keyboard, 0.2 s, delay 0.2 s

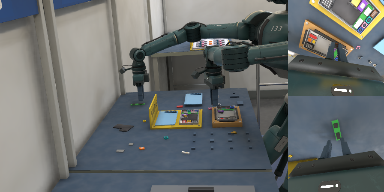R -61 552 1838, 0 100 -1, 13 1 99, 29. L 249 525 1584, 0 100 0, -17 0 99, 11. Base. Camera 592, -2 29 96, 100 9 0

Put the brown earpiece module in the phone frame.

R> a1 f4 w1 L> d6 f11 w11 e5 x3
